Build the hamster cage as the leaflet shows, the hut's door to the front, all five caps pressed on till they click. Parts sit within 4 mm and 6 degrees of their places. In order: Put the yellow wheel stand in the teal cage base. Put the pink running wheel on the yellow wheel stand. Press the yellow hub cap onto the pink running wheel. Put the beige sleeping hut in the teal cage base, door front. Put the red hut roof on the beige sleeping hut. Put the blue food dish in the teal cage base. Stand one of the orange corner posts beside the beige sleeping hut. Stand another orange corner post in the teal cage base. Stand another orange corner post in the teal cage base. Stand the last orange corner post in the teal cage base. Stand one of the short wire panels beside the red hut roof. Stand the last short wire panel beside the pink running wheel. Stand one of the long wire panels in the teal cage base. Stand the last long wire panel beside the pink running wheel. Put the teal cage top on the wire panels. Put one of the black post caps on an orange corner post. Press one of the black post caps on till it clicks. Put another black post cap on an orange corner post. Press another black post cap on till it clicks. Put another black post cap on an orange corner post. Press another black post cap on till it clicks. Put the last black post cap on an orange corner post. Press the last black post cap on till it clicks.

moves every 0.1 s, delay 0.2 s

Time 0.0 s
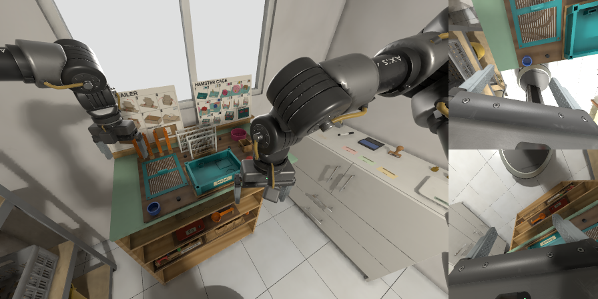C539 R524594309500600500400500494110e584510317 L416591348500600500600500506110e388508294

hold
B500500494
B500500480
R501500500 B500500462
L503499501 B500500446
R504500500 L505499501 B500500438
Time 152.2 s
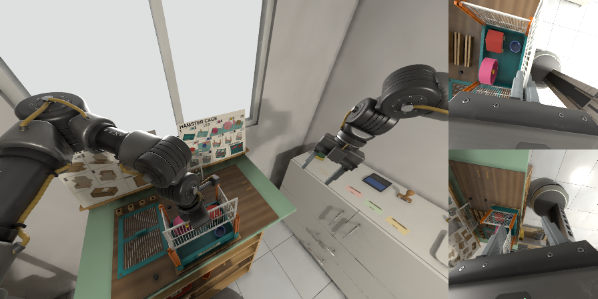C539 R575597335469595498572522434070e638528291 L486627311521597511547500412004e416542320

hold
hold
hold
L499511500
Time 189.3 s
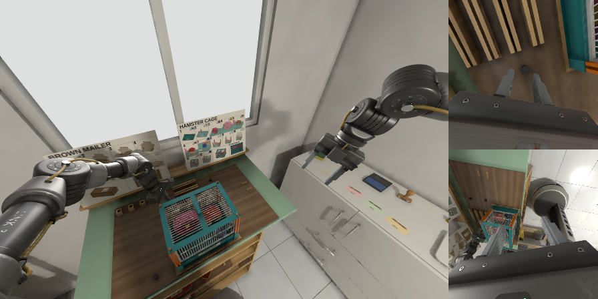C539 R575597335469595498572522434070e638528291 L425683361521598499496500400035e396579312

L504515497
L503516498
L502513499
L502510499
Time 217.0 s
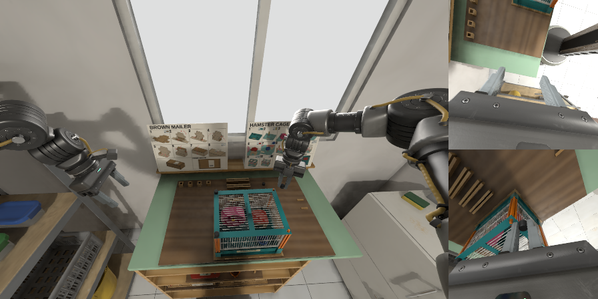C539 R562635350494599484594500465017e605539321 L414612324531595502506500400070e355538275

R493500437498484500500
R493500439498484500500
R494502447498486500500
R495504458498488501500e495502502
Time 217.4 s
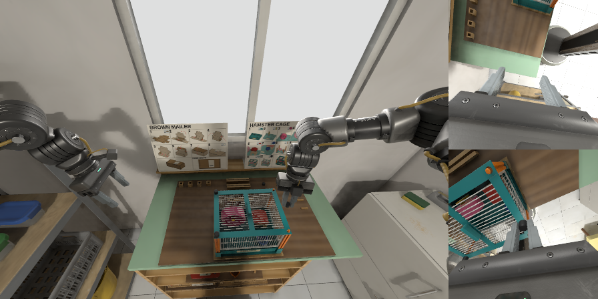C539 R560633327498598482599499487017e611537318 L414612324531595502506500400070e355538275

R497509474498491501500
R498511486498494500500
R499509495499497500500
hold
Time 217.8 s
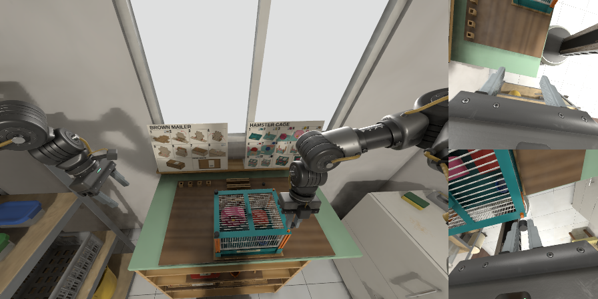C539 R558635310501598480600500504017e611538318 L414612325531595502506500400070e355538275

hold
hold
R500502502
R500505505
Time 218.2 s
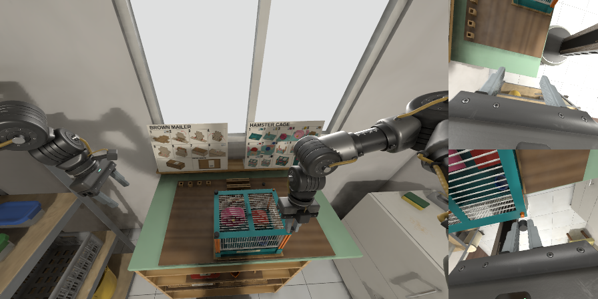C539 R558637309502598479600500507017e610540319 L414612324531595502506500400070e355538275

R500507507
R500506506
R500505503
R500504500
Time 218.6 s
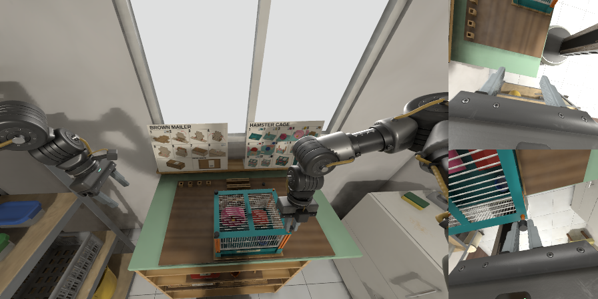C539 R558639310502598479600500506017e609541319 L414612324531595502506500400070e355538275

R500503498
R500503498
R500503498
R500503498
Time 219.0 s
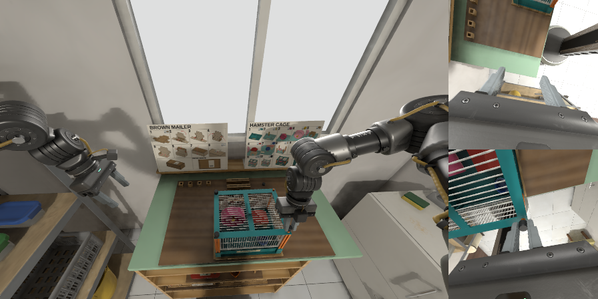C539 R558641311502598479600500506017e609542320 L414612324531595502506500400070e355538275

R500503499
R500503500
R500503500
hold
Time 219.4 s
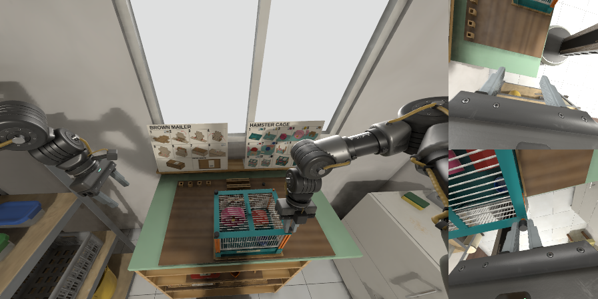C539 R558642310502598479600500506017e609543320 L414612324531595502506500400070e355538275

hold
hold
R500501500
R500502500500500500510
R500502500500500500508
